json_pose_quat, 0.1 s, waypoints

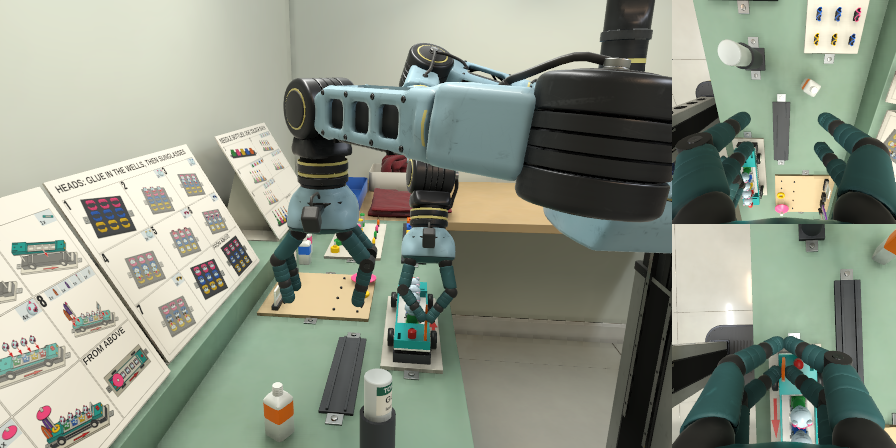R 323 106 101, 0 37 -93, 100 -1 0, 0, tips 18 -7 131, 19 7 130, -19 8 131, -19 -9 131. L 453 259 201, 0 0 -100, 100 2 0, 69, tips 19 43 131, 19 -43 131, -19 -43 131, -19 43 131. Base. Camera 345 814 450, 16 -95 -28, -99 -16 -1
{"right": {"position": [0.323, 0.106, 0.101], "rotation": [0.135, -0.697, -0.691, -0.134], "gripper": 0.000, "thumb": [0.018, -0.007, 0.131], "index": [0.019, 0.007, 0.130], "middle": [-0.019, 0.008, 0.131], "ring": [-0.019, -0.009, 0.131]}, "left": {"position": [0.453, 0.259, 0.201], "rotation": [0.001, 0.700, 0.714, -0.001], "gripper": 0.069, "thumb": [0.019, 0.043, 0.131], "index": [0.019, -0.043, 0.131], "middle": [-0.019, -0.043, 0.131], "ring": [-0.019, 0.043, 0.131]}, "base": [0.000, 0.000, 0.000]}

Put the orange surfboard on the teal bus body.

{"right": {"position": [0.323, 0.106, 0.102], "rotation": [0.136, -0.694, -0.694, -0.134], "gripper": 0.014, "thumb": [0.018, -0.014, 0.131], "index": [0.019, 0.014, 0.131], "middle": [-0.019, 0.014, 0.131], "ring": [-0.019, -0.015, 0.131]}, "left": {"position": [0.453, 0.259, 0.202], "gripper": 0.070, "index": [0.019, -0.042, 0.131]}, "base": [0.000, -0.001, 0.001]}
